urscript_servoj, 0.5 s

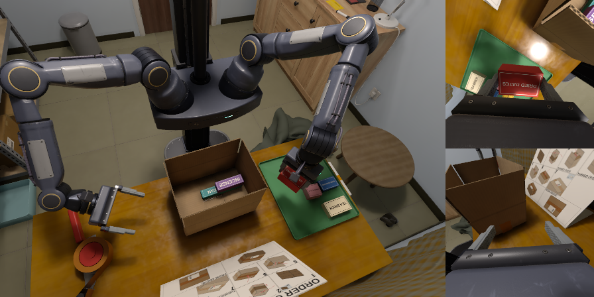R joints 70 53 34 85 21 62 52, 457 -360 155, 37 83 -42, 92 -40 0, 108. L joints 19 49 37 92 -55 63 -21, 513 171 181, 1 0 -100, -89 -46 -1, 83. Torso joints 564. Base. Camera 741 -224 918, -47 23 -85, 34 94 7
servoj([1.2282, 0.9323, 0.5951, 1.4889, 0.3623, 1.0864, 0.9018]) # right
rq_move(5) # right
servoj([0.3352, 0.8543, 0.6458, 1.6043, -0.9614, 1.1013, -0.3633]) # left
rq_move(63) # left
set_torso([0.564])
set_base([0.000, 0.000, 0.0000])

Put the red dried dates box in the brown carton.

servoj([1.2278, 0.9339, 0.5945, 1.4883, 0.3618, 1.0854, 0.9013]) # right
servoj([0.1598, 0.7761, 0.7422, 1.5677, -0.8523, 1.2791, -0.3765]) # left
rq_move(69) # left
